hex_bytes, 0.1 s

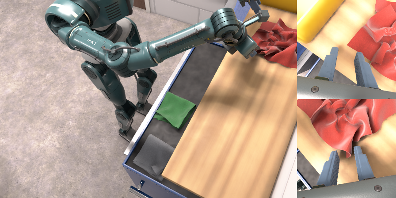R 230 724 581, 48 84 25, 47 -1 -88, 27. L 276 691 728, 53 85 -5, -9 0 -100, 30. Base. Camera 1417, -10 86 50, 99 12 0

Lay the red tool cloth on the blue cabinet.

7FF7F6808800800800C12800800800800800800BB2800800800
